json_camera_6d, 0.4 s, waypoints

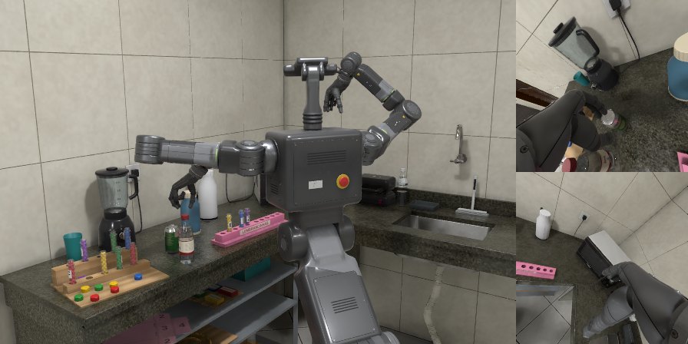R 323 -267 2051, 2 98 19, -40 -17 90, 96, tips 15 -12 123, 21 106 124, 4 106 125, -13 107 122, -28 104 102. L -292 131 1885, 2 98 20, 99 0 -11, 34, tips 15 -23 125, 24 -71 126, 7 -71 125, -10 -40 66, -22 -39 60. Base. Camera 681, -1 -98 -19
{"right": {"position": [0.323, -0.267, 2.051], "rotation": [-0.916, 0.092, -0.391, -0.401, -0.170, 0.900], "gripper": 0.096, "thumb": [0.015, -0.012, 0.123], "index": [0.021, 0.106, 0.124], "middle": [0.004, 0.106, 0.125], "ring": [-0.013, 0.107, 0.122], "little": [-0.028, 0.104, 0.102]}, "left": {"position": [-0.292, 0.131, 1.885], "rotation": [0.105, -0.200, 0.974, 0.994, 0.001, -0.107], "gripper": 0.034, "thumb": [0.015, -0.023, 0.125], "index": [0.024, -0.071, 0.126], "middle": [0.007, -0.071, 0.125], "ring": [-0.010, -0.040, 0.066], "little": [-0.022, -0.039, 0.060]}, "base": [0.000, 0.000, 0.000]}

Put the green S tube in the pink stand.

{"right": {"position": [0.324, -0.267, 2.051], "rotation": [-0.916, 0.092, -0.390, -0.400, -0.169, 0.901], "gripper": 0.096, "thumb": [0.015, -0.012, 0.123], "index": [0.021, 0.106, 0.124], "middle": [0.004, 0.106, 0.125], "ring": [-0.013, 0.107, 0.122], "little": [-0.028, 0.104, 0.102]}, "left": {"position": [-0.412, 0.153, 1.798], "rotation": [-0.087, -0.195, 0.977, 0.996, -0.031, 0.082], "gripper": 0.033, "thumb": [0.015, -0.022, 0.125], "index": [0.024, -0.071, 0.126], "middle": [0.007, -0.071, 0.126], "ring": [-0.010, -0.040, 0.066], "little": [-0.021, -0.039, 0.060]}, "base": [0.000, 0.000, 0.000]}
